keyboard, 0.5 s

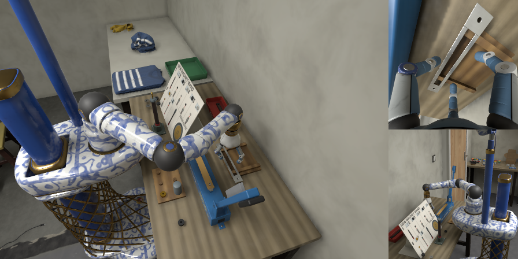R 141 823 686, 1 100 0, 95 -1 30, 80, tips 0 -36 147, 47 27 147, -47 27 147. Base. Camera 1642, -2 69 72, 100 2 0

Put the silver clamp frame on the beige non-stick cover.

> f21 e1
